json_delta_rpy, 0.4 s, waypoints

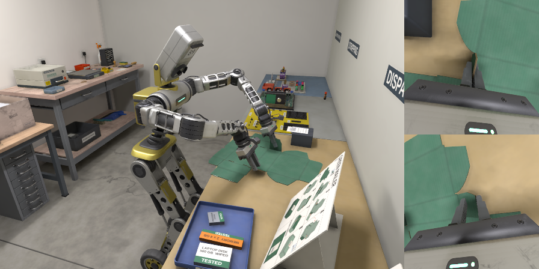R 521 -82 870, 48 3 -88, -20 -97 -14, 23. L 573 199 856, 46 -8 -88, -19 -98 -1, 2. Base. Camera 700 -1183 1538, -34 84 -42, 93 37 -2

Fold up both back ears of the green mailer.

{"right": {"position": {"x": 4.3, "y": 23.1, "z": 21.0}, "rotation": {"roll": 3.6, "pitch": -0.7, "yaw": 0.1}, "grip": 0.20}, "left": {"position": {"x": -0.3, "y": -2.7, "z": 0.3}, "rotation": {"roll": -0.6, "pitch": 0.1, "yaw": -0.3}, "grip": 0.00}, "base": {"forward": -0.1, "left": 0.0, "turn_left": 0.0}}
